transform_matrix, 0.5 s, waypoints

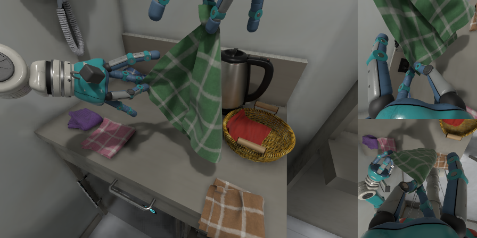R 412 31 485, -4 20 -98, -80 -59 -9, 0, tips 0 -4 124, 76 0 122, 0 4 127, -75 0 122. L 449 159 346, 59 -73 -35, -81 -55 -20, 0, tips 0 -1 123, 76 0 122, 0 -10 126, -83 0 119. Base. Head 13 41. Camera 158 18 533, 73 16 -66, 22 -98 0
right matrix: 0.594 -0.804 -0.035 0.412 -0.783 -0.588 0.202 0.031 -0.183 -0.092 -0.979 0.485; gripper: 0.000; thumb: 0.000 -0.004 0.124; index: 0.076 0.000 0.122; middle: 0.000 0.004 0.127; ring: -0.075 0.000 0.122
left matrix: 0.047 -0.807 0.589 0.449 -0.406 -0.554 -0.727 0.159 0.913 -0.205 -0.353 0.346; gripper: 0.000; thumb: 0.000 -0.001 0.123; index: 0.076 0.000 0.122; middle: 0.000 -0.010 0.126; ring: -0.083 0.000 0.119
base: 0.000 0.000 0.000
head: 0.218 0.721

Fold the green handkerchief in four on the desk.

right matrix: 0.439 -0.899 0.004 0.402 -0.831 -0.404 0.381 0.029 -0.341 -0.171 -0.925 0.476; thumb: 0.000 0.017 0.111; index: 0.075 0.000 0.122; middle: 0.000 -0.030 0.104
left matrix: 0.024 -0.872 0.488 0.441 -0.599 -0.403 -0.691 0.179 0.800 -0.276 -0.533 0.361; thumb: 0.000 -0.016 0.113; index: 0.075 0.000 0.122; middle: 0.000 0.018 0.108; ring: -0.084 0.000 0.118
head: 0.221 0.722
